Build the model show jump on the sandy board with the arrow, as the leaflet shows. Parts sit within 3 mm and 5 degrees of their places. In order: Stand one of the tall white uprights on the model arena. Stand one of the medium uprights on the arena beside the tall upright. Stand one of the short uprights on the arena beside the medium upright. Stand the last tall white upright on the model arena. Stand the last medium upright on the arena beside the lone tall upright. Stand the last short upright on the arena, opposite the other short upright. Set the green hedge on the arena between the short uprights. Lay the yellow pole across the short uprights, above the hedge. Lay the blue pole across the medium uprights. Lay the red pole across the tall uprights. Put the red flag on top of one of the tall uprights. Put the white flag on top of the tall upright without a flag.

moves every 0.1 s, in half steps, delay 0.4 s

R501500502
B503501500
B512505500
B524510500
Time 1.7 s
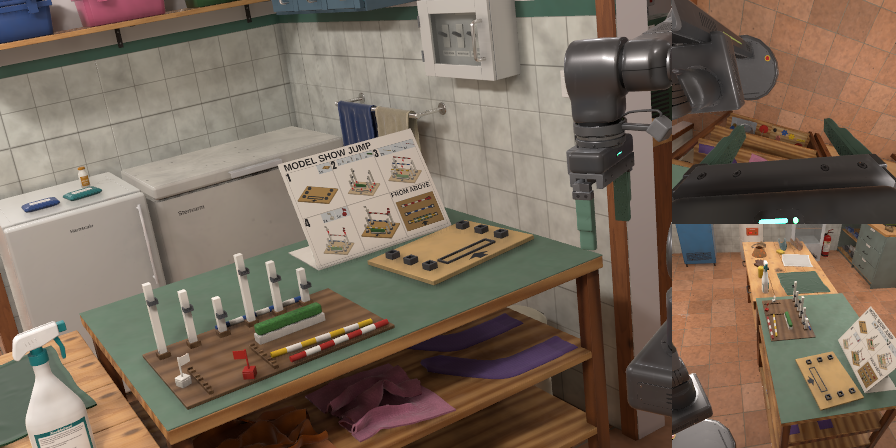C518 R581607530500600500438500422110e644535596

B536514501
B545518501
B552521501
B557523500
B559523501
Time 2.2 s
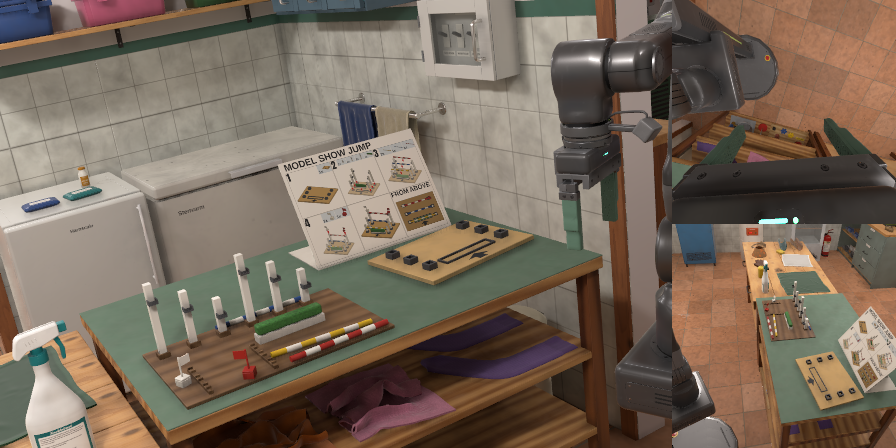C518 R574607532500600500438500422110e639535598

B559523501
B556522501
B550520500
B542517500
B533513500
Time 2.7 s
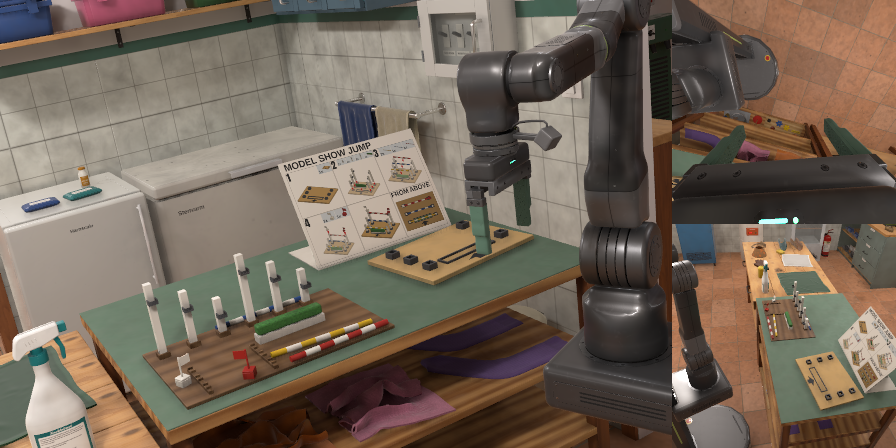C518 R544607541500600500438500422110e610535606

B522509501
R504498501 B510504500
hold
hold
hold
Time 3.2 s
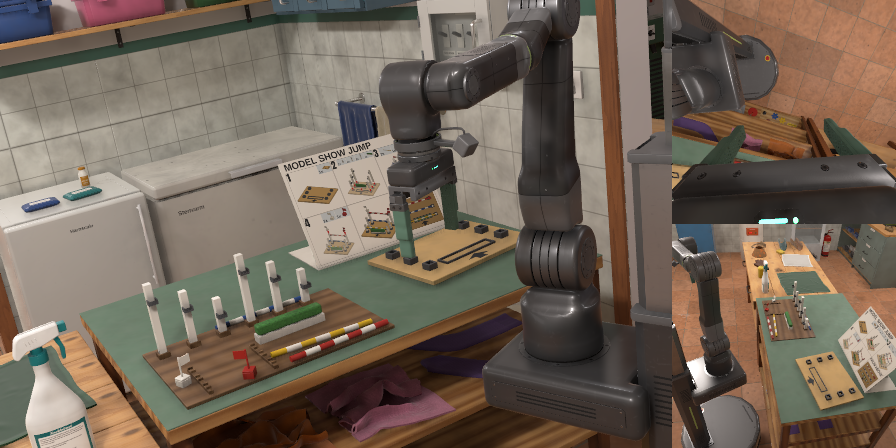C518 R520607548500600500438500422110e584535614

hold
R488504518501502502492
R476508535502502501474
R460512559503504503500
R444516575504506507460
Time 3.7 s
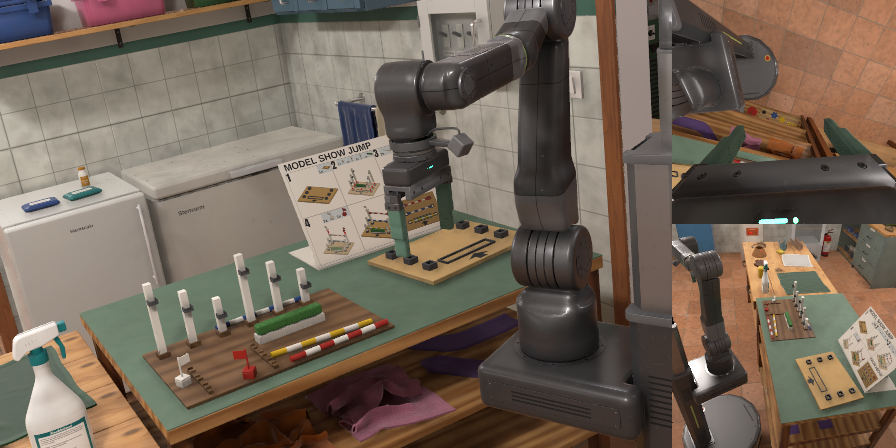C518 R519607549500600500438500422110e582535615

R437518588506508507472
R435520590506508507480
R433520591506508509500
R435520590508508508489
R435520590508508506500
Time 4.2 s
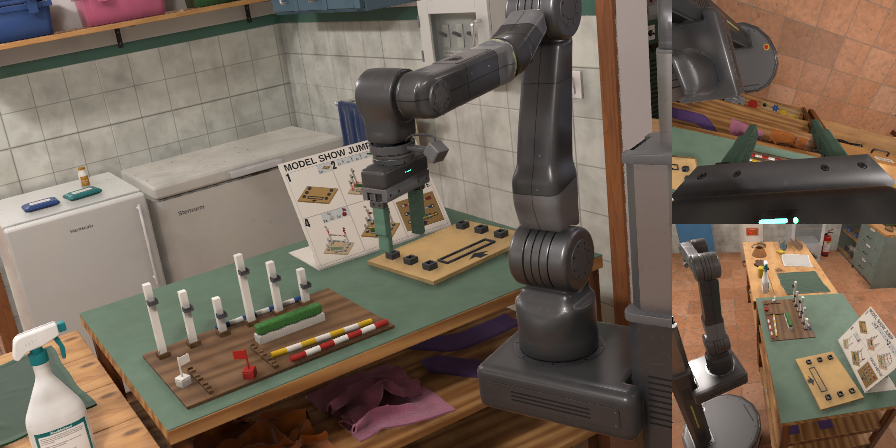C518 R508610562497600502435500424068e583535615

R433520591508508506493
R434520593508506508500
R435520590508506508497
R435520590508508506500
R433520591506508507500
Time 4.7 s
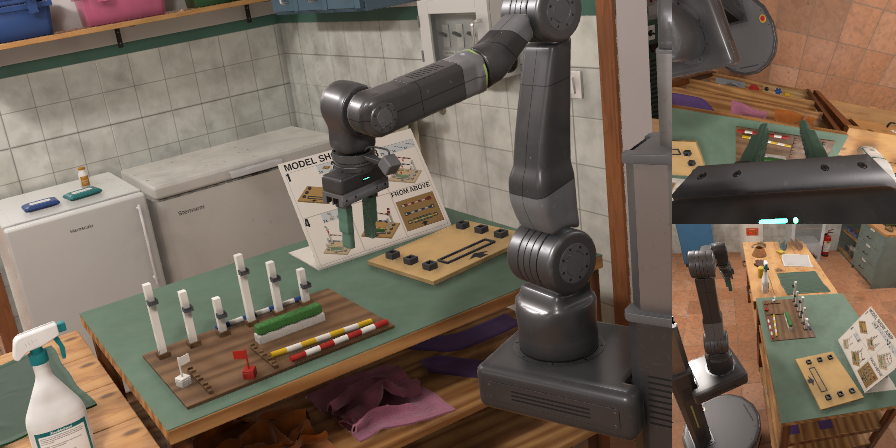C518 R493615583492599508430500429043e581535610

R434520593508508508500
R436520592508508508500
R435520590508508506500
R435520590508506506500
R433520591508506506500
